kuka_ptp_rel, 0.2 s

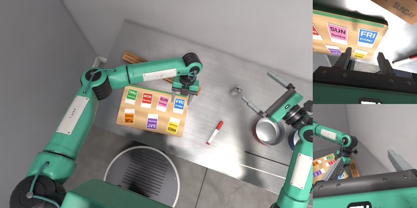R joints 29 47 -8 109 102 -59 132, 618 -259 333, 47 85 -22, 88 -44 19, 110. L joints 70 8 -81 69 -81 100 70, 545 -37 78, -53 -8 -85, 15 -99 0, 64. Torso joints 701. Camera 314 7 990, 19 6 -98, 34 -94 1

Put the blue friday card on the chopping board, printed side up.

R: PTP_REL {A1 0.00, A2 -0.01, A3 0.00, A4 -0.05, A5 0.02, A6 -0.02, A7 -0.04}
L: PTP_REL {A1 2.19, A2 1.95, A3 -0.84, A4 8.10, A5 -3.91, A6 -2.41, A7 5.61}
